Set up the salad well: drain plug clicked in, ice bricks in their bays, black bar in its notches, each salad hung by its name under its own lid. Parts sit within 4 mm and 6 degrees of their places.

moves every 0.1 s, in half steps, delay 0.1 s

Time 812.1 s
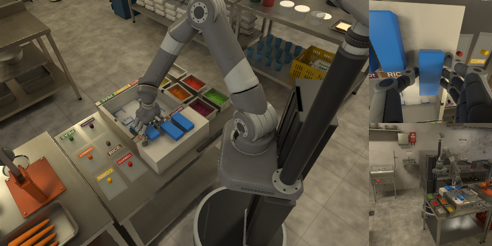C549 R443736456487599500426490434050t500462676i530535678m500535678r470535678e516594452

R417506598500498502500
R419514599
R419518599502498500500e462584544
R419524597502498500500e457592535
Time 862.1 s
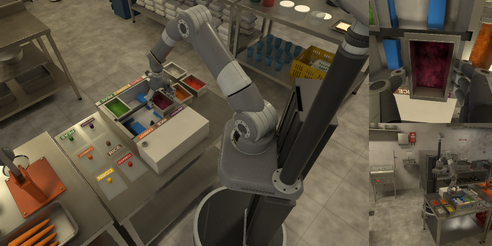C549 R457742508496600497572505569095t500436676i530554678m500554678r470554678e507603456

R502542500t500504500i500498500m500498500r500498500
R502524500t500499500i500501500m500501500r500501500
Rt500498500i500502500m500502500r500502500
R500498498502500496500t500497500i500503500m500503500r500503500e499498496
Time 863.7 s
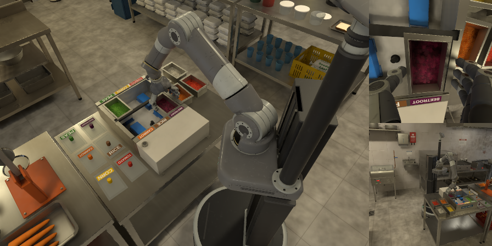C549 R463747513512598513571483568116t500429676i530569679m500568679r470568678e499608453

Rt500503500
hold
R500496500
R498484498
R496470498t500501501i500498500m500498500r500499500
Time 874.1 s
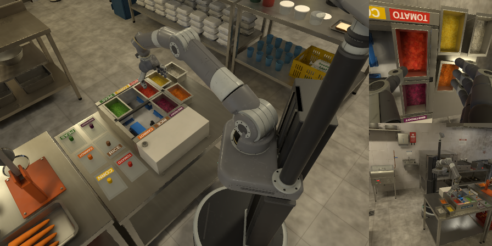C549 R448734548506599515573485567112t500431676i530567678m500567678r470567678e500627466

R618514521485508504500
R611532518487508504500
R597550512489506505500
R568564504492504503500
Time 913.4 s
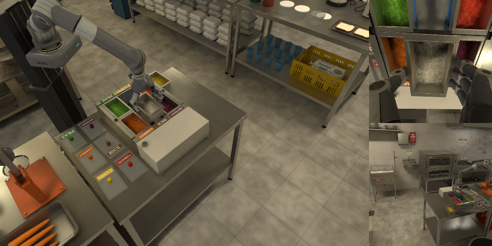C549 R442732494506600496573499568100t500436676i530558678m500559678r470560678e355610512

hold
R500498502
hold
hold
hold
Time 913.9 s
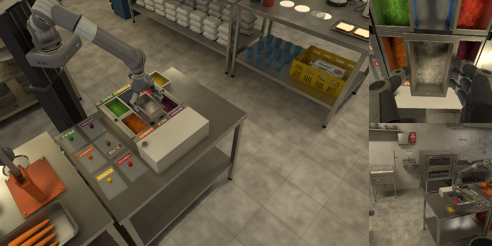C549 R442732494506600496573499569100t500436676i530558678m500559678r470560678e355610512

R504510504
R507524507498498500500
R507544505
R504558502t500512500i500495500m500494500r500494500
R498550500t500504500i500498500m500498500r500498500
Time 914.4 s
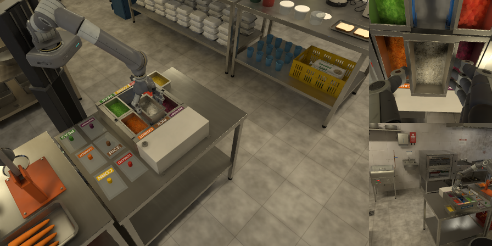C549 R443737495506600495572499569100t500436676i530558678m500559678r470560678e358613512

R500530500t500499500i500501500m500501500r500501500
R500510500t500498500i500502500m500502500r500502500
R498504502t500497500i500504500m500504500r500504500
Rt500496500i500505500m500505500r500505500
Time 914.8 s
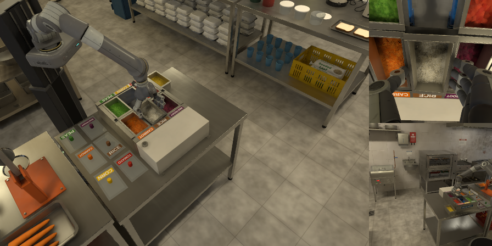C549 R443745495506600495572499569103t500434675i530558678m500560678r470561678e360617511

Rt500495500i500511500m500507500r500506500
Rt500497500i500512500
Ri500509500
Ri500502500
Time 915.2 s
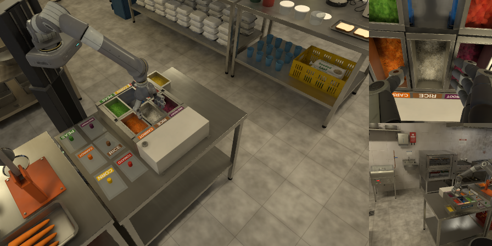C549 R443745495506600495572499569113t500430676i530567678m500566678r470566678e360617511

Ri500498500
R500488500t500500501
R502472502
R504460504505500494500
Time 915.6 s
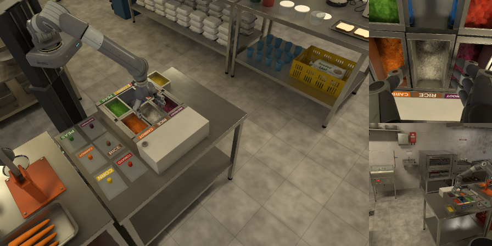C549 R443744495506600495572499569114t500430676i530568678m500567678r470567678e360617511

R505456507511500489500
R512474515518498482500e458500463
R525500527523496476500t500500499e461522453
R527516527516498482500e480528465
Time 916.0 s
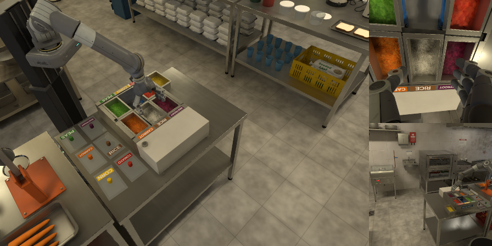C549 R446737498516599504571485569114t500430676i530568678m500567678r470567678e354613508

R522518523
R514522516502500498500
R505528507
R500528500
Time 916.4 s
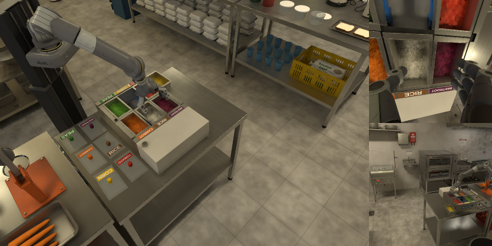C549 R450741503521597510569478569114t500430676i530568678m500567678r470567678e353618504

R498524500
R496516498
R493506493
R491500491
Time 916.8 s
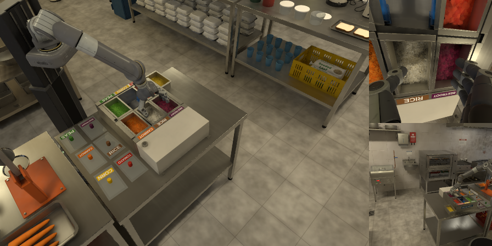C549 R449746502522597510569478569114t500430676i530568678m500567678r470567678e354621503

R493498493
hold
R498500498
Rt500499500
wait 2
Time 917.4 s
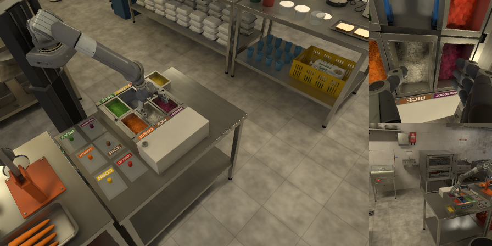C549 R448746501522597510569478569113t500431676i530568678m500567678r470567678e353621502

R502486502
R505472507
R505462511
R504464519
R507470541
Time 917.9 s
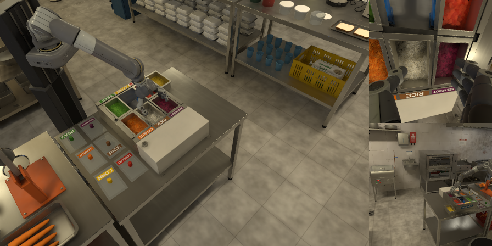C549 R449741502522597510569478569114t500430676i530568678m500567678r470567678e352618504

R510478570500500502500
R513486596498500504500
R515492616497500508500
R516496623497500508500
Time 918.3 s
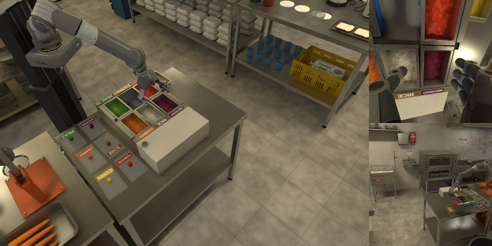C549 R451736516521597509570479569114t500430676i530568678m500567678r470567678e356611511

R518500623497500508500e547490562
R516504623497500510500e549500562
R516508623497500510500
R518512623497500510500
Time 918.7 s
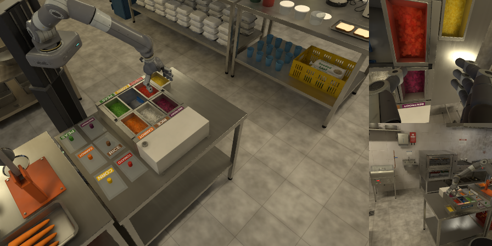C549 R454736543514599507571485569114t500430676i530568678m500567678r470567678e366609525

R516514623495500509500
R516516621495500509500
R516520621497500508500
R517526619497500506500
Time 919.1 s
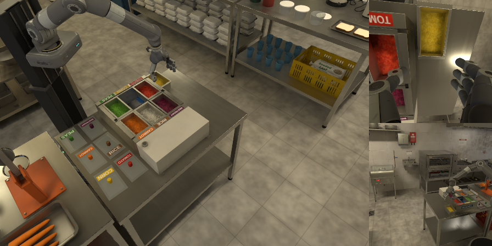C549 R458739570507600503572493569114t500430676i530568678m500567678r470567678e378612542

R515532612497500506500e542544569
R513538598498500504500e536548558
R511540578500498502500
R507536547
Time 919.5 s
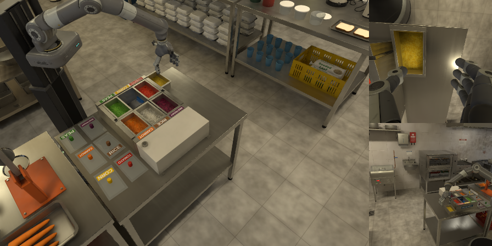C549 R461746595502600501573498569114t500430676i530568678m500567678r470567678e387621558

R501528522500500500500
R501516506
R500508502
R500504500
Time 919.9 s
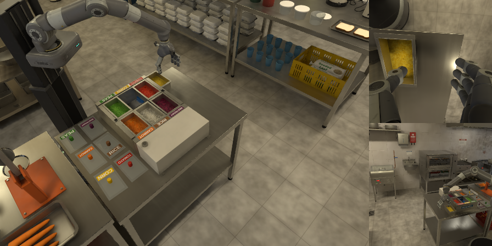C549 R462752602501600501572499569114t500430676i530568678m500567678r470567678e390627563

hold
hold
hold
R498514498
R498528496
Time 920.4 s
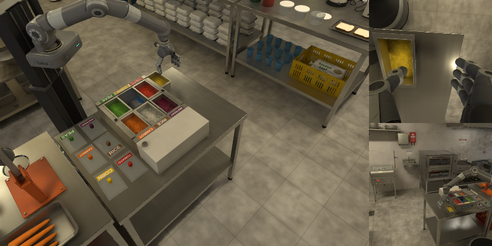C549 R462753602501600501572499569114t500430676i530568678m500567678r470567678e390627563

R500534496
R500532498
R500528500
R502522500
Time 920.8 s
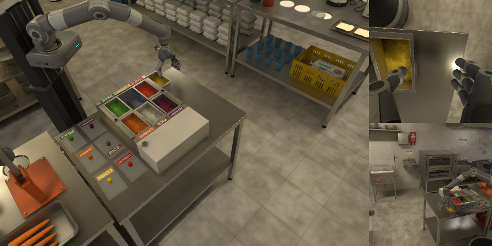C549 R462760601501600501572499569114t500430676i530568678m500567678r470567678e392632563

R505512507
R511502513
R514498516
R518500516
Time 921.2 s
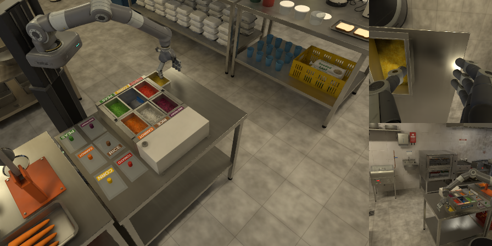C549 R463763603501600501572499569115t500430676i530568678m500567678r470567678e393634565

R516500516
R513496514t500502500
R504484504t500502501
R491470491
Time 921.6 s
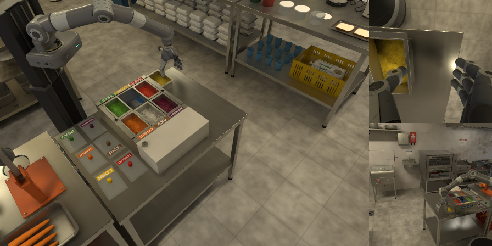C549 R467762606501600501572499569115t500429675i530568678m500567678r470567678e394637568

R473462471
R455464455
R442482445
R440502445e476460449
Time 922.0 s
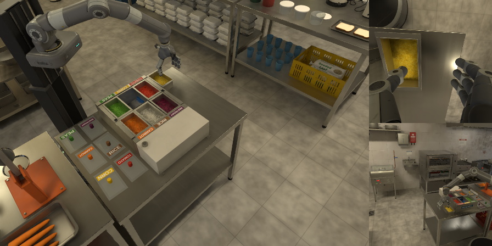C549 R461755601502600501572498569114t500431676i530568678m500567678r470567678e390627562

R447524450
R458538461
R476538477
R491530491t500503499i500495500m500495500r500495500
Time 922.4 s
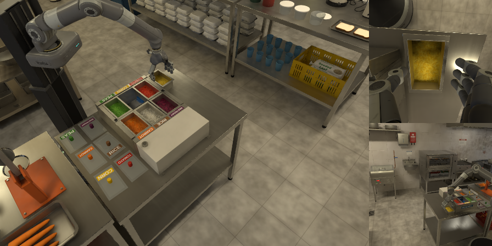C549 R450759590502600501572498569114t500431676i530568678m500567678r470567678e387622554

R498516500t500504499i500494500
Ri500494500m500494500r500495500
Rt500503500i500494500m500494500r500494500
Rt500499500i500494500m500494500r500494500
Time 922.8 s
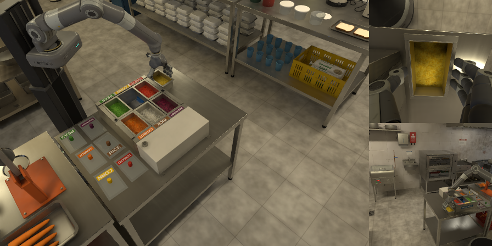C549 R449763589501600501572498569106t500434676i530563678m500563678r470563678e387624553

Rt500497500i500494500m500494500r500494500
Rt500502500i500499500m500499500r500499500
Rt500510501i500498501m500498501r500498501
Rt500517501i500496501m500497501r500497501
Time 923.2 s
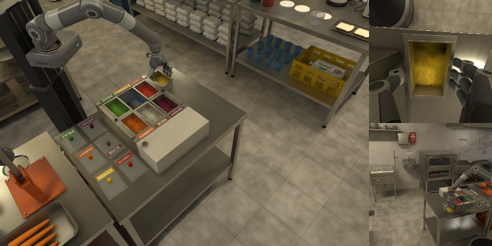C549 R449763589501600501572499569104t500432675i530558678m500558678r470559678e387624553

Rt500516501i500494501m500495501r500495501
R502496500t500516500i500491500m500491500r500491500
R502482500i500490500m500490500r500490500
R504462502
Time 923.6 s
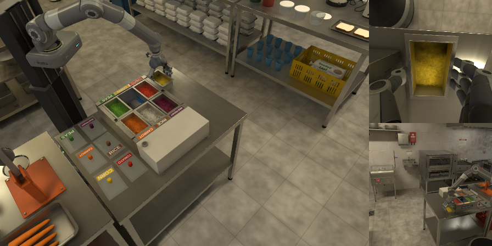C549 R449763589501600501572499569100t500436676i530559678m500560679r470560679e387624553

R506430503
R506404501
R496392481
R479394455500502500500
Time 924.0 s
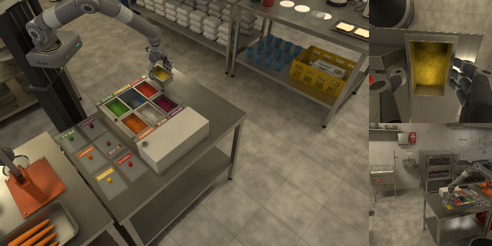C549 R450750589502600501572498569100t500436676i530558678m500559678r470559678e383615553

R462410429e437432451
R448432410e434442442
R441458399e436452446
R437476396
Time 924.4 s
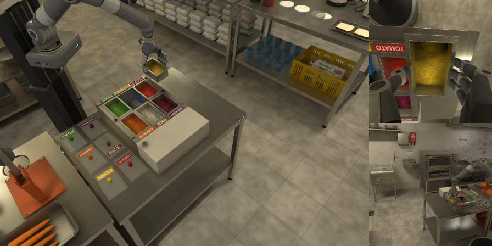C549 R441729572502600501573497569100t500436676i530558678m500559678r470559678e366597541

R434488394
R432496394
R432504394
R435510398
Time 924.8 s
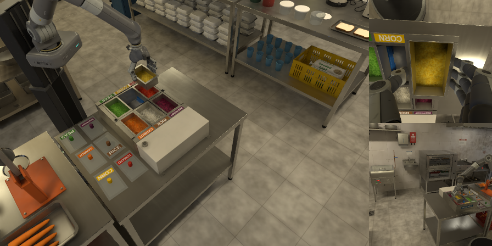C549 R426728549502600501573497569099t500436676i530558678m500558678r470559678e352591531

R442512409
R451512422
R464510446
R478506467
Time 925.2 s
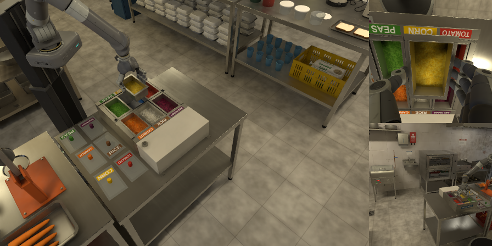C549 R415730532502600501572498569099t500436676i530558678m500558678r470559678e346590525

R488502483
R493500491
hold
hold
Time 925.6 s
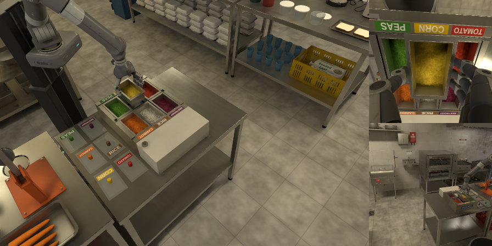C549 R412732526502600501573498569099t500436676i530558678m500558678r470559678e343590523

hold
hold
hold
R504512500500500502500e511512491
